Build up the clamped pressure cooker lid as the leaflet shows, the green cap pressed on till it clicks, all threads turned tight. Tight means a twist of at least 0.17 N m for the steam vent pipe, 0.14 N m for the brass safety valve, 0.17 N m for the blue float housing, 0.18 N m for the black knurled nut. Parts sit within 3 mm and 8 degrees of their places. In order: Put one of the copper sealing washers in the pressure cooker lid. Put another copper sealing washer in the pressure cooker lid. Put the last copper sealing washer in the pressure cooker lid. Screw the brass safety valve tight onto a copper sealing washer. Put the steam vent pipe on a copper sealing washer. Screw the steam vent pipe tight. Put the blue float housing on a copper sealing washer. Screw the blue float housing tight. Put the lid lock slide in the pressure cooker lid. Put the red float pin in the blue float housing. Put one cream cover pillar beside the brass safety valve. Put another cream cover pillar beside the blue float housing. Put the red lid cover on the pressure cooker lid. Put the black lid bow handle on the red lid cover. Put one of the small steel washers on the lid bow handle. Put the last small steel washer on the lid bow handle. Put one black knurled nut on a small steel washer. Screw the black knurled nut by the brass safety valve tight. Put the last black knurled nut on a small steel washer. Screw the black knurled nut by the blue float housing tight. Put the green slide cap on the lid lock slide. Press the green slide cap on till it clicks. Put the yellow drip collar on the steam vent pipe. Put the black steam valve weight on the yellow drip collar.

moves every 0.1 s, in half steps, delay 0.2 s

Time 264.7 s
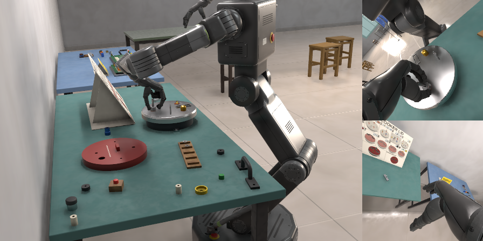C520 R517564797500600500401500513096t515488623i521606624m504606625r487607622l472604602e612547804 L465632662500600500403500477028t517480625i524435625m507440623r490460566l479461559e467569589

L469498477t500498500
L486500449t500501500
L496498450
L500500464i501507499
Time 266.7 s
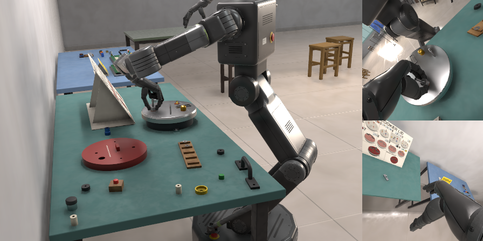C520 R517564797500600500401500513096t515488623i521606624m504606625r487607622l472604602e612546804 L463633660500600500400500493015t516467623i523436625m505438623r490460563l479461556e466569592

L504496496500582500500i498519493m500511495r500499497l500500498
L504496496498574500500e481488546
L501494494498546500500t495468485m501509496r500499497l500499498
hold
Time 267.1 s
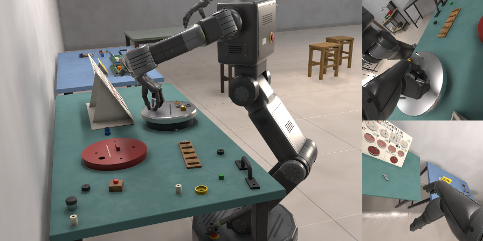C520 R517564798500600500401500513096t515488623i521606624m504606625r487607622l472604602e612547805 L463633661500600501411500546013t522466623i524436625m504441623r490459559l479460553e462570602

Lt491469485i497519493r500499498
Ll500499499
Lt495472487i497517494m501507497
Lt495487496i498508498m501503499
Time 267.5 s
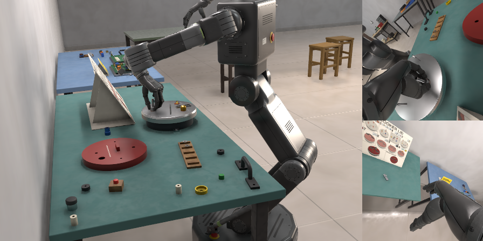C520 R517564798500600500401500513096t515488623i521606624m504606625r487607622l472604602e612547804 L463633661501600501418500557012t524465623i525436625m504442623r490458557l478459552e460568606

L501492492t500501500i500499500m500499500r500501501l500501501
hold
L499494494t500501500i500498500m500498500
L500496496500472502500t500500499i500497500m500498499
L500498496500432502500t500501499i500496500m500497499
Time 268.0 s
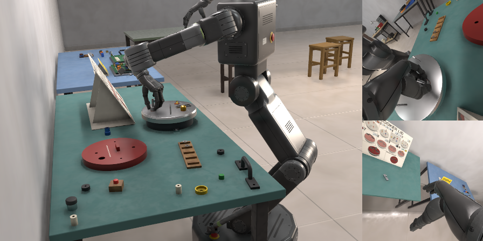C520 R517564797500600500401500513096t515488623i521606624m504606625r487607622l472604602e612546804 L463632660501600500418500557017t524469624i524435625m504439624r490459557l478460552e460568605

L500498496500406500500t495506500i500496500m501493500r500500502l500500502
L500500496500398500500t492508500i500498500m501493501r500501506l501500503e525494433
L500500498500396500500t492506501m502496502
L500498498502398500500t495501501m501498502r500500506l501501506
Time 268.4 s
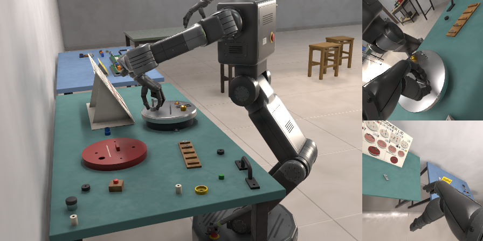C520 R517564797500600500401500513096t515488623i521606624m504606625r487607622l472604602e612547804 L463632660500600500401500513027t521473624i524430625m505433623r490459559l478460553e463568599

L502498498502424500500t498496500i499504500m501503501
L502500500502462500500t499494500m500505500
Lt500495500i500504500m500505500
Lt500496500i500504500m500505500
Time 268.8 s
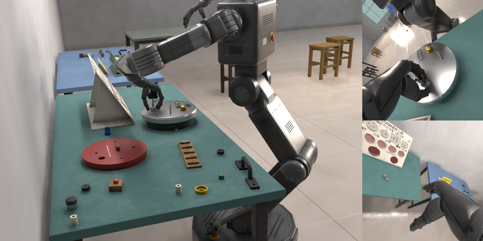C520 R517564797500600500401500513096t515488623i521606624m504606625r487607622l472604602e612547804 L463632660500600500410500455028t515475624i524432625m506432625r490460566l479461559e469567585

Lt500501500i500504500m500505500
L500498498500502500500i500504500m500505500
L500498498500524500500t500498499i500501500m500501499
L500498498500552500500t501484496i499506498m500507497r500500498l500500498e476502541
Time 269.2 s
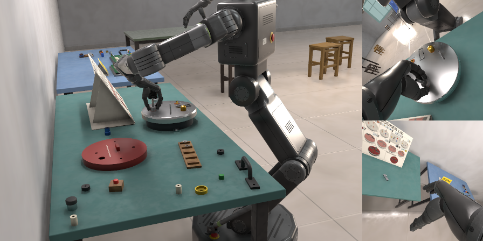C520 R517564797500600500401500513096t515488623i521606624m504606625r487607622l472604602e612547804 L463633660500600500411500454021t515473624i524436625m506438626r490460566l479461560e469567584

L500500498500574500500t503473491i498511496m499512494r500500497
L500498500500578500500t502474491i498511496m499513494r500500497l501500497
L500498500500580500500t500473489i498512495m500514493r500500497
L500498498498580500500t498470487i498515494m500514493r500500497l501499498
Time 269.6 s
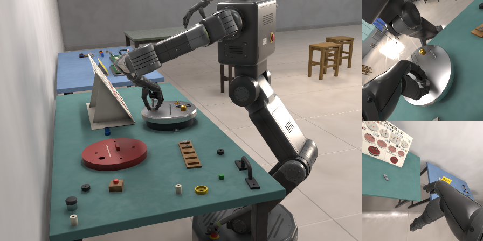C520 R517564797500600500401500513096t515488623i521606624m504606625r487607622l472604602e612547804 L463633660500600501401500489016t518469624i523438625m505439625r490460564l479461558e466567591

L500498496498558500500t496467485i498518493m500514492r500500497l500500498
L499496494498528500500i498520493m500513493r500500497l500500498
L499496494t494468485i497520492l500500498
Lr500499497l500499498
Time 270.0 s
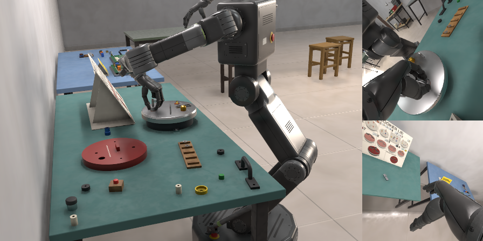C520 R517564798500600500401500513096t515488623i521606624m504606625r487607622l472604602e612547805 L463633661500600500406500534013t522467623i524436625m505442624r490460560l479460555e462569601

hold
Lt496479492i498513496m500508496r500500499
L499494494t498495498i500503499m500502499r500501501l500501501
L501492494500500502500t500501500i500499500m500499500
L501494494t500501500i500499500m501498500r500500501
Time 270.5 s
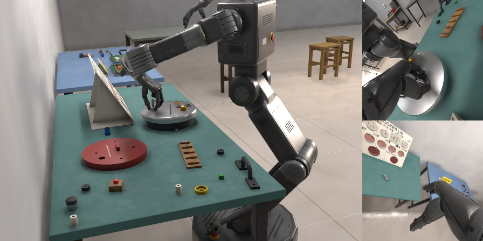C520 R517564798500600500401500513096t515488623i521606624m504606625r487607622l472604602e612547805 L463633661501600500407501536013t522467623i525436625m505442624r491459557l479459553e462569602

L500496496500490502500t500501500i500498500m500498500
L500498498500464500500t500501500i500497500m500499499e506492479
L500498498500440500500t498506500i500494500m500493499r500500502l500500502
L500498496500428500500t494507500i499496500m501491500l501501502
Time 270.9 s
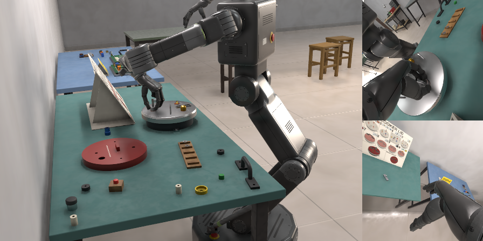C520 R517564797500600500401500513096t515488623i521606624m504606625r487607622l472604602e612547805 L463632660500600500406500534019t523470624i525435625m505439625r491460559l478461554e462569601

L502500496500432500500t492497500i499505500m502497501r499500507l500500505
L502500498502458500500t495496500i499505500m502498501
Li499505500m501499500l500500503
L500500502t500501500i500505500m500498500r500500501
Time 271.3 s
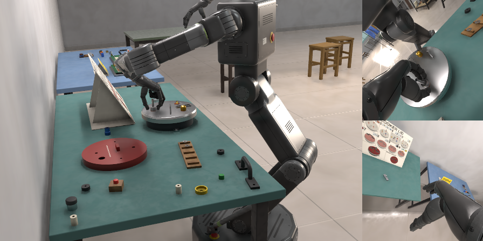C520 R517564797500600500401500513096t515488623i521606624m504606625r487607622l472604602e612546804 L463632660500600499400500491029t517475624i524432625m505431625r490460562l479461556e465568593

L500502500
L500500500
L500498498500510500500t501491498i499503499m500504499r500500499
L500498498500538500500t501483495i498507497m500508497r500500497l501500497
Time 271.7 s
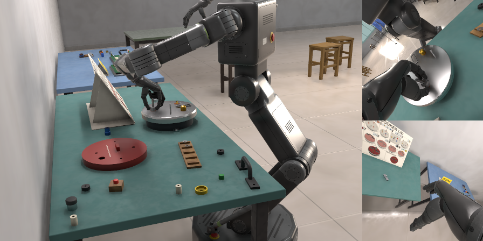C520 R517564797500600500401500513096t515488623i521606624m504606625r487607622l472604602e612546804 L463633660500600500401500484024t515473624i524438626m506430625r490460566l478461559e466568591

L500498500500564500500i498508497
L500498502500578500500t501483495i499509497m500505498r500500497e476498555
L500498502500580500500t501480494i499512496m500505499r500500497l501499497
L502496502500582500500t500478492i498514495m500507498
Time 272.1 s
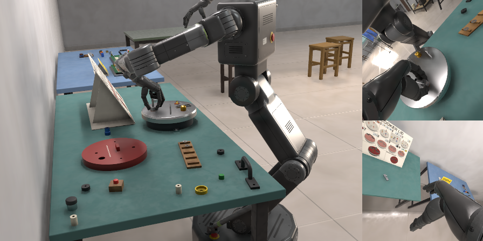C520 R517564797500600500401500513096t515488623i521606624m504606625r487607622l472604602e612546804 L463633660500600501400500507018t516470623i523437625m506436623r490460564l479461557e464569596

L502496500498572500500t498475490i497516494m500509497r500500497l500500498e483490544
L502496502500544500500t497473488i497516493m499511495r500499497l500500498
L502496502500518500500t496471486i497518493m499511495l500500498
Lr500499498l500499498
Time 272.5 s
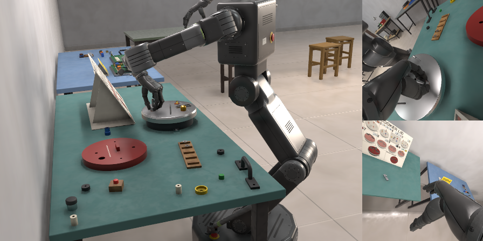C520 R517564797500600500401500513096t515488623i521606624m504606625r487607622l472604602e612547805 L463633660500600500417500556014t521467623i524439625m506437623r490460560l479460554e460568605

Lt495472487r500499498
Lt498476490i497516494m500510496
L504492502t497488496i499507498m500505498r499500500
Lt500501500i501500500m501500500r500501501l500501501e496486502
Li501499500m500499500
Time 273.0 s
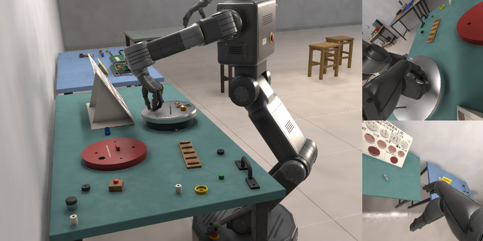C520 R517564797500600500401500513096t515488623i521606624m504606625r487607622l472604602e612547805 L463633660501600500422501562013t521466623i523439625m505438623r490459557l478460552e460567607

L502494502500500502500t499501500i500498500m500498500e494482505
L502496500500472502500t499501499i499498499m500498499e501488488
L502498498500432500500t499502500i499497500m500496500
L500500496502404500500t499502499i499497499m500497500
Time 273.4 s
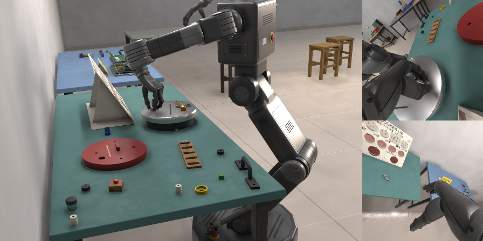C520 R517564797500600500401500513096t515488623i521606624m504606625r487607622l472604602e612547804 L463632660500600500422500563019t522469624i524436625m505436624r490460558l478460553e459565607

L500500496500396500500t499502500i500498500m499500500
L500498496500398500500m500502500
L502498498502398500500t494503502i501498501m501497502r500500506l501500505
L500500498502424500500t494499501i500503500m502501502r500500508l501500507
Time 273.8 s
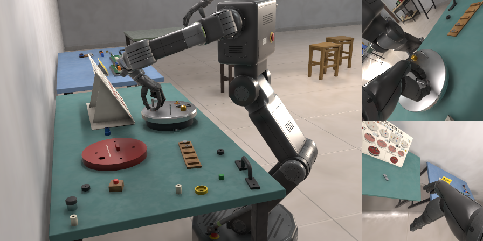C520 R517564797500600500401500513096t515488623i521606624m504606625r487607622l472604602e612546804 L463632660500600500401500511025t521472623i523433625m505433623r490460558l478460553e462565597

L502500498502462500500t496497500i500504500m501502501
L500502500t499495500i500505500m500504500
Lt500498500i500504500m500505500l500500501
Lt500501500i500505500
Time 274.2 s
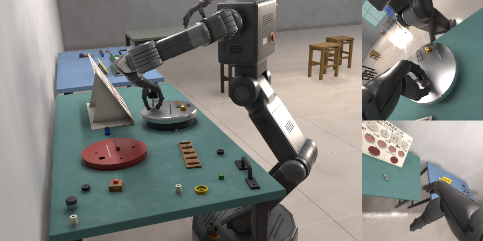C520 R517564797500600500401500513096t515488623i521606624m504606625r487607622l472604602e612546804 L463632660500600500408500461024t515472624i524434625m506434625r490460565l479461559e468564586

L500498500500502500500i500501500m500505500
L500498498500522500500t501489497i499504498m500504498r500500499l500500499
L500498498500552500500t502475492i498511496m499510495r500500497l500500497
L500498498500574500500t503468488i498515495m499513493
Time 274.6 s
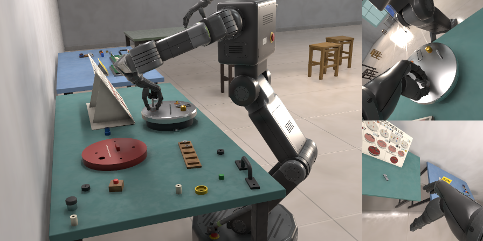C520 R517564797500600500401500513096t515488623i521606624m504606625r487607622l472604602e612546804 L463632660500600500408500461020t515473624i524438626m506438626r490460566l479461560e468564586

L500498500500580500500t501474490i498512495m500512494r500500497l501500497e471500562
L500498500498580500500t499472488i497515494m500513494r500500497
L502496498498580500500t496469486i497518493m500513493l501499498
L502496496498560500500t494468485i497521492m500514493r500500497l500500498
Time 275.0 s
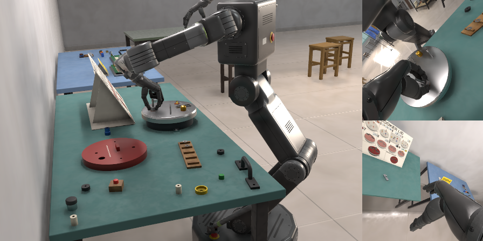C520 R517564797500600500401500513096t515488623i521606624m504606625r487607622l472604602e612546804 L463633660500600501400500503015t521468624i524438625m505440624r490460563l479461557e463566595

Lm500512494l500500498
L499496494500508500500t492468485r500499497l500500498
Li498522491m501510494l500499498
hold
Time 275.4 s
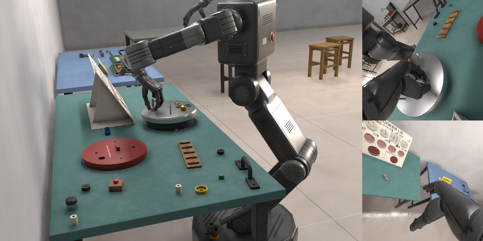C520 R517564798500600500401500513096t515488623i521606624m504606625r487607622l472604602e612546804 L463633661500600500409500541013t523467623i523436625m505442624r491460559l479460554e460566603

Lt496479492i499515495m501507496
L499494494t498495498i498503499m500502499l500501501
L499492494t500501500i498499500m499500500r500500501
Lt499502500i499498500m499498500
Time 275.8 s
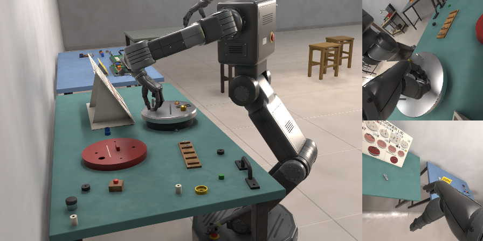C520 R517564798500600500401500513096t515488623i521606624m504606625r487607622l472604602e612546804 L463633661501600500409501542013t524467624i524436625m505442624r491459557l479459552e460566604

L499496494500492502500t499502500i499498500m500498500
L500498496500470502500t499502500i499498500m500499499
L502498498500450500500t498506500i500495500m501494499r500501502l500500502
L500498498500440500500t495505501i501497500m501491500r500502503l500500503
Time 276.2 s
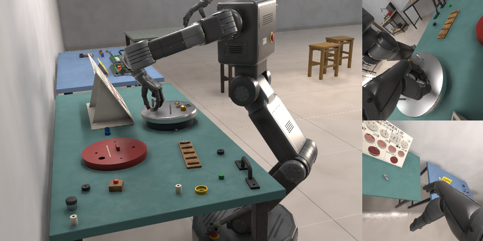C520 R517564797500600500401500513096t515488623i521606624m504606625r487607622l472604602e612546804 L463632660500600500408500539020t523470624i522433625m504438625r491459558l478460553e460566603

L500500498500448500500t493497501i502505500m503496501r499500507l500500506e512494464
L500500498502468500500t494496500i501505500m502497501
L502500500t497494500i500505500
L502502500t499495500i500505500
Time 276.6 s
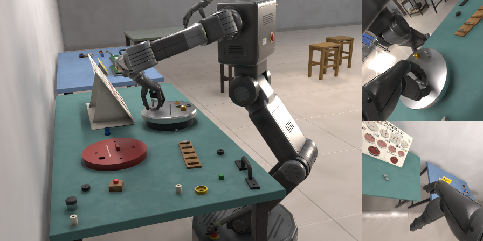C520 R517564797500600500401500513096t515488623i521606624m504606625r487607622l472604602e612546804 L463632660500600499400500504025t517472625i524433626m506432625r490460564l478461558e463566596

Lt499500500i500505500
Lt500497499i500502499m500501500
L500498500500510500500t502482494i498508497m500508498r500500499l501500498
L500498500500538500500t504468487i498514495m499514495r500500497
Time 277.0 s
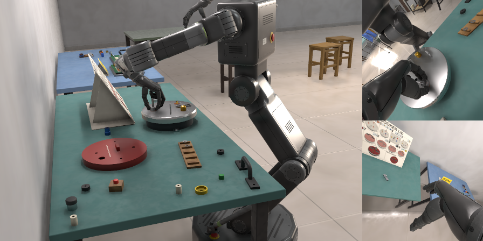C520 R517564797500600500401500513096t515488623i521606624m504606625r487607622l472604602e612547804 L463633660500600500400500501023t515471625i524437626m506430625r490459566l478460560e463565595

L500498500500564500500t505463482i497518493m499516493l501500497
L502496500500578500500t504465483i497520492m500511495r500500497
L504496500500582500500t502465483i496520492m500511495r500500497l501500498e483494548
L504494498498582500500t500466484l501500498
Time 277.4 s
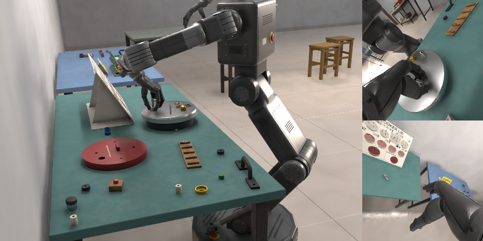C520 R517564797500600500401500513096t515488623i521606624m504606625r487607622l472604602e612547804 L463633660500600501405500530015t518467624i524437625m505437623r490460563l479460557e462566600

L502494496498572502500t496467484i497522491m501509496r500500497l500500498e482472540
L499494494500544502500t493467484i498523491l500500498
hold
Lt489468484m501507497r500499498l500499498
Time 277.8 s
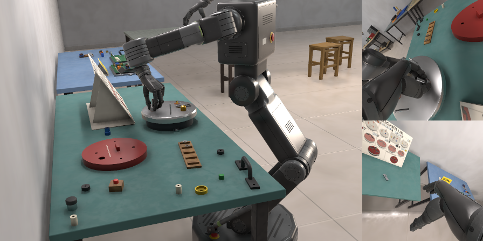C520 R517564798500600500401500513096t515488623i521606624m504606625r487607622l472604602e612546804 L463633661500600500432500573012t525465623i524436626m505441623r490460560l479460554e458564609

hold
Lt493470486i496520492m500506497
Lt495486495i498509497m500503498
Lt500501500i500499500m501500500r500501501l500501501
L499492494t500501500m501499500
Lt500501500i500499500m501498500
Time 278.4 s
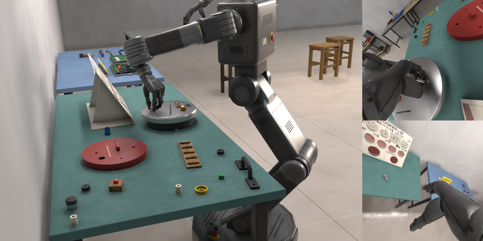C520 R517564798500600500401500513096t515488623i521606624m504606625r487607622l472604602e612547805 L463633661501600501434500575012t525465623i526436626m504441623r490459558l478459552e458563610

L497494494t499501500i500498500m500498500
Lt499502500i500496500m500497500
Lt494510500i499493500m500489501r500500502l501500502
Lt492511500m501487501l501502503
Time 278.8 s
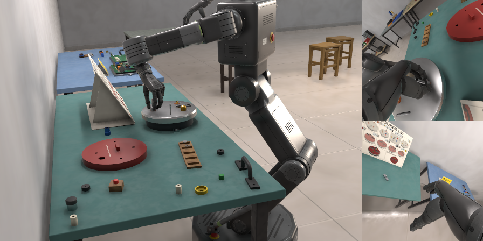C520 R517564797500600500401500513096t515488623i521606624m504606625r487607622l472604602e612547805 L463632660500600500434500575018t526469624i525434626m505437624r490460559l478460553e458562609

Lt493507500i499497500m501492501r500499504l501501505
Lt495502500m501500501r500500504
L500498498500492500500t497497501i499503500m501503501r500500505l500499503
L500498498500464500500t498497500m500504500
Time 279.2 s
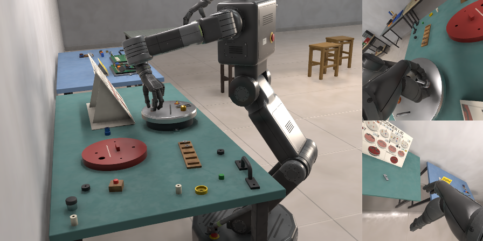C520 R517564797500600500401500513096t515488623i521606624m504606625r487607622l472604602e612547804 L463632660500600500434500575038t518479624i524428626m506425625r490460561l479462556e458562609

L500500498500436500500t500495499i499504499m500502499r500500501
L500500498500422500500t500499500i500501500m500502500e512500460
L500498498500420500500i500499500
L500498498500420500500
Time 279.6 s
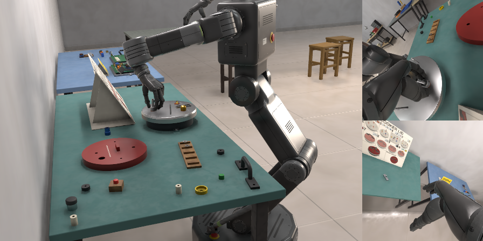C520 R517564798500600500401500513096t515488623i521606624m504606625r487607622l472604602e612547804 L463632660500600500419500558031t515476624i523431625m506429625r490460566l479461559e459563606

L502500498502430500500t500497500i500504500m500503500
L500500498502458500500t500495500i500505500m500505500r500500501
L502502498t500495500i500505500m500505500
L500502500t500495500i500505500m500505500
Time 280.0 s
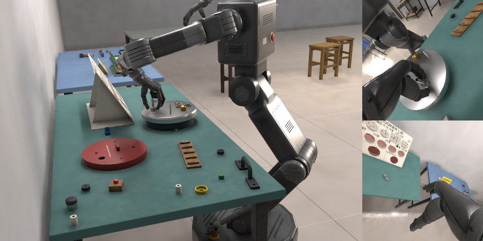C520 R517564797500600500401500513096t515488623i521606624m504606625r487607622l472604602e612546804 L463632660500600500400500508030t515475625i523431625m506431625r490460566l479461559e462563597

L500502500t499500500i500505500m500505500
Lt500501500i500503500m500505500
L500498498500502500500t500496499m500501499
L500498498500510500500t502480494i499509497m500507497r500499498l500500499
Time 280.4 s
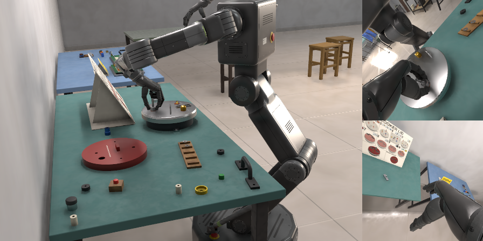C520 R517564797500600500401500513096t515488623i521606624m504606625r487607622l472604602e612546804 L463632660500600500400500501020t515472625i524437626m506437626r490460566l479461559e463563596

L498498498500514500500t504467487i498515494m499513493r500500497l500500497
L500498498500510500500t505463483i497519492m499517492r500500497l501500497
Lt503472488i497515494m499512494r500500497
Lt503475490i497514495m499511495r500500497l501499498
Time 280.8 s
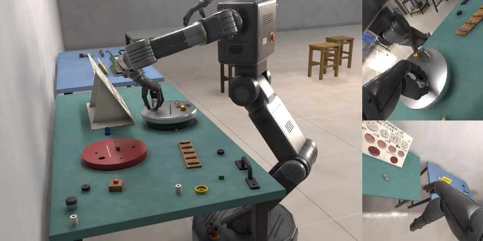C520 R517564797500600500401500513096t515488623i521606624m504606625r487607622l472604602e612546804 L463632660500600500400500507016t515469624i524438626m506439625r490460565l479461558e462564597

Lr500500497l500500498
Lr500500497l500500498
Lt503474490r500500497l500500498
L500498500500506500500
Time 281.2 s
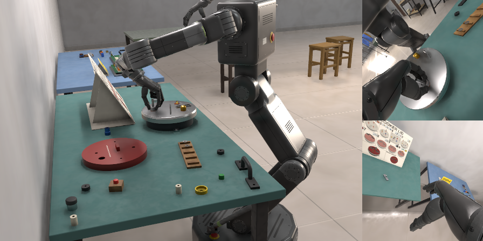C520 R517564797500600500401500513096t515488623i521606624m504606625r487607622l472604602e612546804 L463633660500600500400500508016t515469624i524438625m505439625r491460561l479460555e462564597

L502498498500524500500r499499498l500499498
L502498498500534500500e489494525
L500498498500526500500t503472489i498516494m500511495
L500496498t502468486i497518493m500512494r500499499l500499499
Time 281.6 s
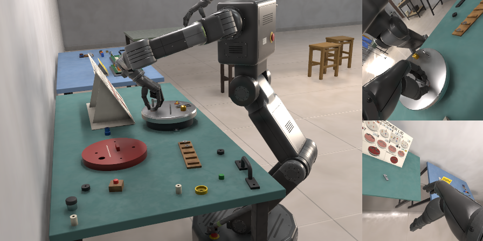C520 R517564797500600500401500513096t515488623i521606624m504606625r487607622l472604602e612546804 L463633660500600500401500514015t516469624i523438626m505440625r490460558l479460553e462564598

Lt501465484i497521492m500513493
Lt501465483m500514493r500499499
Lr500499499
L500496498500512500500m501514493r500498499
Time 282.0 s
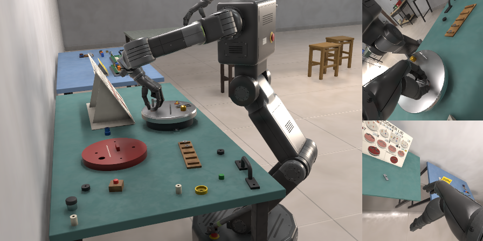C520 R517564798500600500401500513096t515488623i521606624m504606625r487607622l472604602e612546804 L463633660500600500403500525015t517469624i523437626m505441624r490459557l478459551e460563601

L502496498500526500500
L502496498500526502500
Lt499466484
hold
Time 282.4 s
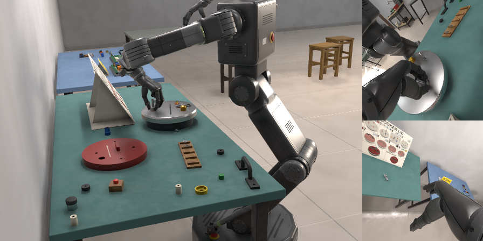C520 R517564797500600500401500513096t515488623i521606624m504606625r487607622l472604602e612546804 L463633660501600500406501533014t519468624i525438626m505440625r490457556l478458551e460563602

hold
L500496496500516500500t496466484i495521491
L500496496500530500500
L500496496500524502500
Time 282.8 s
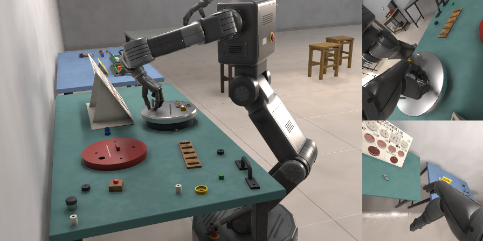C520 R517564798500600500401500513096t515488623i521606624m504606625r487607622l472604602e612546804 L463633660500600500408500538014t520468624i525438626m505441625r490457556l478458551e460563603

L499496494498512502500
Lt495466484m500512494
hold
Lt494466484
